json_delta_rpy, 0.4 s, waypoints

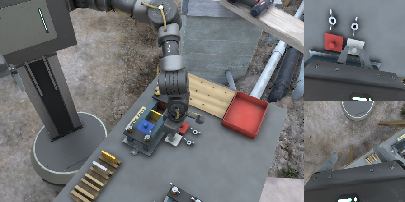R 362 -137 1138, 0 0 -100, 0 100 0, 110. L 627 338 877, 1 0 -100, 46 -89 1, 34. Base. Camera 1036 -24 1716, -54 35 -76, 53 85 1

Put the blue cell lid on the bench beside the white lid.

{"right": {"position": {"x": -0.3, "y": -0.1, "z": 0.1}}, "left": {"position": {"x": -54.5, "y": -67.0, "z": 75.5}}}
